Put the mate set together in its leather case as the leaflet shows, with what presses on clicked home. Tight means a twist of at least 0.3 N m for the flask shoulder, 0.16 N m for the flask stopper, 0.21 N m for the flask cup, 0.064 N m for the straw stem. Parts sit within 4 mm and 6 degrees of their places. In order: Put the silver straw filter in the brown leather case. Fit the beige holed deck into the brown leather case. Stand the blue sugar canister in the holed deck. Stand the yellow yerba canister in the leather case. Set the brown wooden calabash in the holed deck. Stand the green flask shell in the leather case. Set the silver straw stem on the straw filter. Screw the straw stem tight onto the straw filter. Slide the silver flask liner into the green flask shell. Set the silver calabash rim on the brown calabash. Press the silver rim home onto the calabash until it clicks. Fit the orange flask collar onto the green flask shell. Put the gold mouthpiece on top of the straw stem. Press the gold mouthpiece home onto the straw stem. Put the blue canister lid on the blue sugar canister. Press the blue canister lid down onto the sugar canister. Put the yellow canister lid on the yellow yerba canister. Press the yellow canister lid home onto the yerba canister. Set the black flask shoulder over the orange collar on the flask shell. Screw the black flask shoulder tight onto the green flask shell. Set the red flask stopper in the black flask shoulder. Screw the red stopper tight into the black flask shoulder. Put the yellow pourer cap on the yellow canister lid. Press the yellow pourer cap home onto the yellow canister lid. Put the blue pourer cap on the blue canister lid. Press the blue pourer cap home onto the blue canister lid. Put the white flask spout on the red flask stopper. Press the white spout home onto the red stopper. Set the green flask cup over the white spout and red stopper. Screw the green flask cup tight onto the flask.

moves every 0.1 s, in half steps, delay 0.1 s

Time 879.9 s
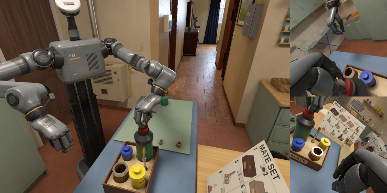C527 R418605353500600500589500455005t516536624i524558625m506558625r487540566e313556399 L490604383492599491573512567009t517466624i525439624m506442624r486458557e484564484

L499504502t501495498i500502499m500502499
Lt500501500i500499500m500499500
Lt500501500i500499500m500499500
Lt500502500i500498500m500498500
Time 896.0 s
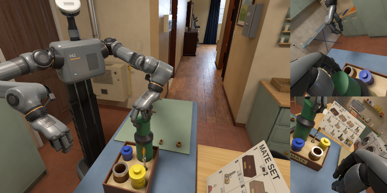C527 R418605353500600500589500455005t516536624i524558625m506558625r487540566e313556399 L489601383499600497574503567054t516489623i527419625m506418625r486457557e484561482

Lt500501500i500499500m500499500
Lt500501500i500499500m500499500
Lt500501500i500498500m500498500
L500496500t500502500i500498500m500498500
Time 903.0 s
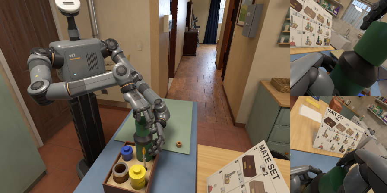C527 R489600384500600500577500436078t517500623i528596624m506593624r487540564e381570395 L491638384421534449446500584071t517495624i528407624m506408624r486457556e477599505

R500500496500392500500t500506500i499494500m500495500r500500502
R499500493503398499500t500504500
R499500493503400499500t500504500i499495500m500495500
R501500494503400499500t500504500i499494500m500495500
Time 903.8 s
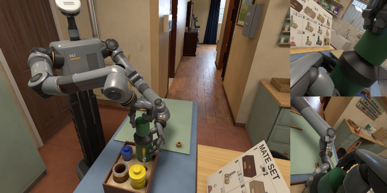C527 R490600383501600500578500562060t517508624i527583624m506586625r487540566e389561397 L491638384421534449446500584071t517495624i528407624m506408624r486457556e477599505

R502500501500456500500t500504500i500500501
R501500503i500498500m500497500 Lt500482499i499510501m500508500
R500502500t500510499i500496499m500494499r500500497
R499502497t500516499i499492499m500492499
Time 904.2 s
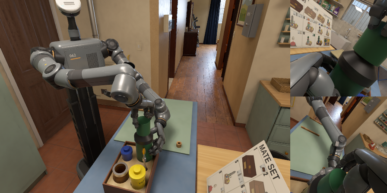C527 R490600383501600500560499580056t517510624i527581625m506584624r487541566e401555404 L491638384421534449446500584071t517495623i528407624m506408624r486457556e477599505

R501502498500500500500r500500497
Rt500517498i499490499m500493499r500500497 L498502499
Rr500500497
Rr500500497
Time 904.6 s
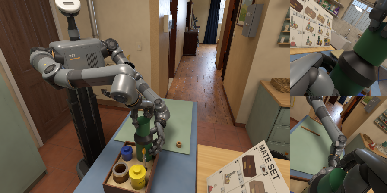C527 R490600383501600500560499580054t517511624i527580624m506582624r487541561e401555404 L491638384421534449446500584071t517495623i528407624m506408624r486457556e477599505

R501500498500516500500t501517498r500500497
R499500497500540500500
R495502496500554500500r500501498e422532454
R493502497500562500500
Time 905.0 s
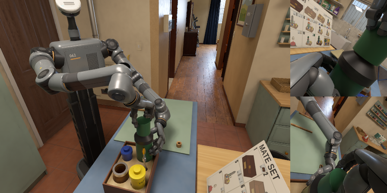C527 R490600383500600500578500562054t517511623i527580624m506583624r487541558e391560398 L491638384421534449446499584071t517495623i528407624m506408624r486457556e477599505

R496502498500576500500
R499502502500590500500r500501499e437536480
R499502502500598500500e457542494
R500502500500600500500
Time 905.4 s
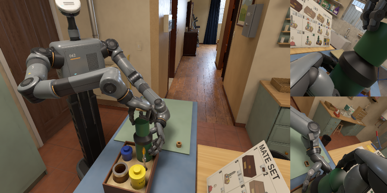C527 R489600383500600500600500502054t516511623i527580624m506583624r487542557e378567393 L491637384421534449446500584071t517495623i528407624m506408624r486457556e477599505

R500502500500604500500
R501504503501608503500
R504504502501610503500
R504502500499612502500
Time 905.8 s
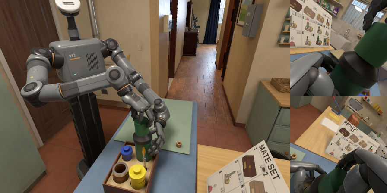C527 R490600384501600501571500430054t516512623i527581624m506583624r487542557e382571397 L491637384421534449446500584071t516496623i528408624m506408625r486457556e477599505

R503502499498612504500t502508500i500495500m500496500
R503502497500612504500t500499500i500499500m500499500
R501502498501586503500i500501500m500501500
R500502500501542503500t500499500i500501500m500502500e537484525
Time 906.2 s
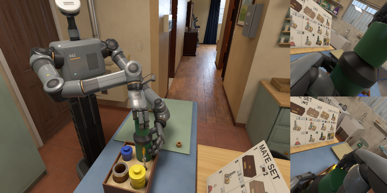C527 R491601383501600500507500400056t516510624i527582625m506584624r486542557e396571405 L491637384421534449446500584071t516496623i528408624m506409625r486457556e477599505

R496502498501486503500t500498500i500502500m500502500
R493502501501432503500t500497500i500502500m500502500
R494502504499400502500t500492500i501509500m500508500r500499504
R495500502500392500500t500492500i501510500m500509500r500499505
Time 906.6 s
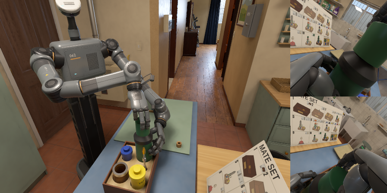C527 R490601383500600500541500409065t516506624i527587625m506589624r487542558e390571401 L491638383421534449446500584071t516496623i528408624m506408625r486457556e477599505

R496500500500390500500t501494500m500506500r500499505e425494457
R498498499500390500500i500502500m500501500r500499505
R497498497503392499500t501505500i499495500m500495500r500499505
R498498495503396499500t500505500
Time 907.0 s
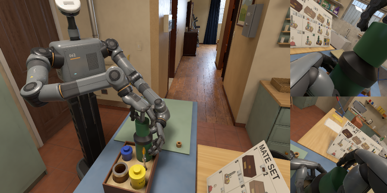C527 R489601384499600499592500460077t517501624i528594625m506594624r487540564e379570395 L491638383421534449446500584071t516496623i528408624m506408625r486457556e477599505

R501498494501400498500t500505500i499495500m500495500
R502498495501400498500t500505500i499494500m500495500
R502498496502404501500m500495500
R503498497502420501500t500504500i499495500m500495500
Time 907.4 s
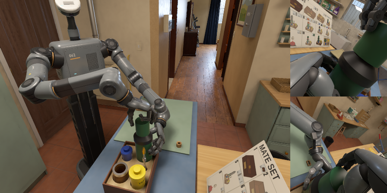C527 R489601383500600500590500543061t517508624i527585625m506587624r487540567e384564395 L491638383421534449446500584071t516496623i528408624m506408625r486457556e477599505

R504500500500434500500t500504500i499495500m500495500
R503500499498440499500t500504500i500495500m500495500
R502498501500452500500t499500500i500499500m500500501
R503498503500476500500t500506500i500498500m500498500r500500499
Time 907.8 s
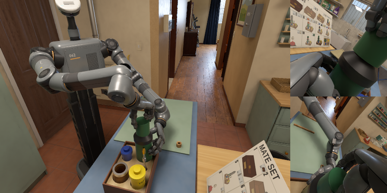C527 R490601382501600500562499578057t517509624i527582625m506583625r487540567e400556403 L491638383421534449446500584071t516496623i528408624m506408625r486457556e477599505

Rt500513499i500495500m500495499r500500497
Rt501517498i499493499m500493498
R501500498500500500500r500500497
Rt500517498i499492499m500491498r500500497
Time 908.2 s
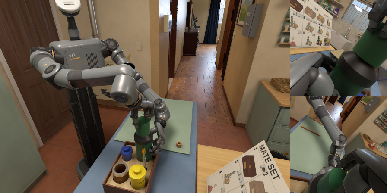C527 R490601383501600500560499580054t517510623i527581624m506582624r487540563e402555405 L491638384421534449446500584071t517496623i528408624m506408625r486457556e477599505

R502500501m500492499r500500497
R502500501500512500500t501526496i499488499m500488498r500500497 Lt500472498i499514501m500511499r500500501
R499500497500536500500t503539491i499481498m500481496r500500497 Lt502458493i499521500m500518498
R495500496500552500500t504541490i499481497m500480495 Lt502457492i499522500m500519498
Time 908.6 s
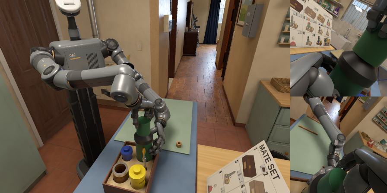C527 R490601383501600500570500572053t516511623i527580625m506582624r487540560e396558401 L492637384421534449446500584070t516494624i528407625m506408625r486457557e477599505

R495502498500562500500t504542489i498480496m500480495r500501498 Li499523499m500520497
R498502499500578500500e424528465 Li499523499r500500499
R500502500500588500500t505541489r500501499 Li499523499
R499502502500592500500
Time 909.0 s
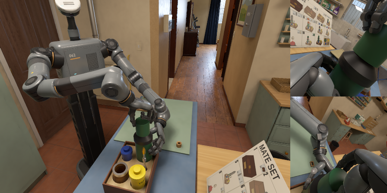C527 R489601383500600500595500531053t516512624i527580625m506582624r487541558e384564395 L491637384421534449446499584069t516494624i528408625m506408625r486457557e477599505

R499502502500592500500m500479495r500501499
R501502503502592501500
R502502501502592501500
R504502500501592503500
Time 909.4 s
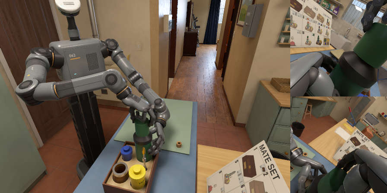C527 R490601383501600500589499455053t516512624i527580625m506582625r487542557e378568394 L491637384421534450446499584069t516494624i528408625m506409624r486457556e477599505

R504502500501580503500
R503502499499544502500
R501500498
R499500497t509541489r500501500
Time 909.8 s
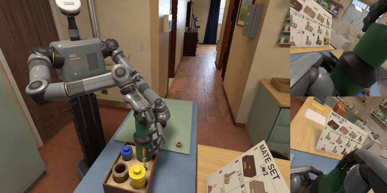C527 R490601383501600500568499426053t514512623i527580625m506582625r486542557e383569396 L491637384420534450447499585069t516494624i528408625m506409624r486457556e477599505

hold
hold
R500500500502532501500
R500500500502556501500
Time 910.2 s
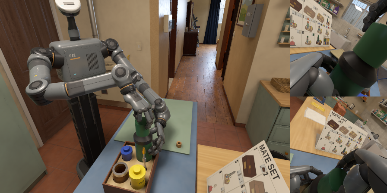C527 R490601383500600500561500421053t515512624i527580625m506582625r486543557e385569397 L491637384420534450447499585069t516494624i528408625m506409624r486457556e477599505

R500500500500542500500
R500500500 Lt504458491i499522499
hold
hold
